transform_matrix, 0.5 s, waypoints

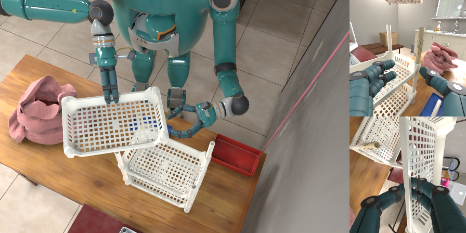R 520 -50 424, 70 21 -68, 63 26 73, 0, tips 0 -8 143, 12 5 146, -12 5 146. L 489 130 251, 41 -91 -12, -91 -41 0, 43, tips 0 30 145, 12 -31 147, -12 -28 147. Base. Camera 975 179 1222, -47 -4 -88, -15 99 3
right matrix: -0.330 0.629 0.704 0.520 0.942 0.264 0.205 -0.050 -0.057 0.731 -0.680 0.424; gripper: 0.000; thumb: 0.000 -0.008 0.143; index: 0.012 0.005 0.146; middle: -0.012 0.005 0.146
left matrix: 0.052 -0.912 0.406 0.489 -0.114 -0.410 -0.905 0.130 0.992 0.001 -0.125 0.251; gripper: 0.043; thumb: 0.000 0.030 0.145; index: 0.012 -0.031 0.147; middle: -0.012 -0.028 0.147
base: 0.000 0.000 0.000

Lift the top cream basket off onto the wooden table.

right matrix: -0.601 0.546 0.584 0.528 0.797 0.469 0.381 -0.167 -0.066 0.694 -0.717 0.383; thumb: 0.000 0.021 0.125; index: 0.012 -0.021 0.129; middle: -0.012 -0.020 0.130
left matrix: 0.000 -0.970 0.242 0.488 -0.005 -0.242 -0.970 0.080 1.000 -0.002 -0.005 0.289; gripper: 0.040; thumb: 0.000 0.029 0.145; index: 0.012 -0.028 0.147; middle: -0.012 -0.029 0.147
